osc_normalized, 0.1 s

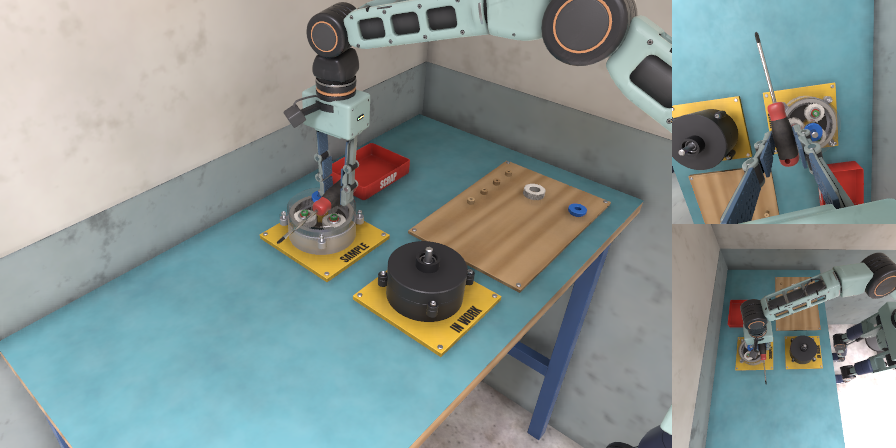R 690 102 1008, 1 0 -100, 99 13 1, 32. Base. Camera 82 720 1583, 56 -57 -60, -72 -70 -1

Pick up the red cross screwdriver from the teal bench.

[-0.006, 0.020, -0.001, -0.001, 0.001, -0.049, 1.00, 0.000, 0.000, 0.000]
